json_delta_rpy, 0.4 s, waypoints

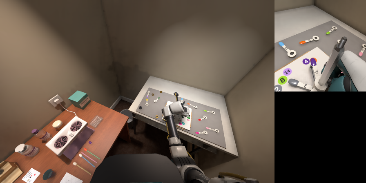R 496 -367 850, 40 2 -91, -1 -100 -3, 22, tips 16 20 107, 17 71 108, 7 43 68, -10 41 61, -21 41 55. Base. Camera 76 -5 1516, 70 -1 -71, -2 -100 0

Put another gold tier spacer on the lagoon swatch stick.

{"arm": {"position": {"x": -9.1, "y": 0.2, "z": 15.7}, "rotation": {"roll": -0.2, "pitch": -0.2, "yaw": 0.0}, "grip": 0.17, "thumb": {"thumb_x": 0.4, "thumb_y": 3.5, "thumb_z": -1.2}, "index": {"index_x": 0.4, "index_y": -3.6, "index_z": -1.6}, "middle": {"middle_x": 0.0, "middle_y": 0.1, "middle_z": 4.2}, "ring": {"ring_x": 0.0, "ring_y": -0.6, "ring_z": 4.1}, "little": {"little_x": 0.0, "little_y": -0.5, "little_z": 3.3}}, "base": {"forward": 0.0, "left": 0.1, "turn_left": 0.0}}
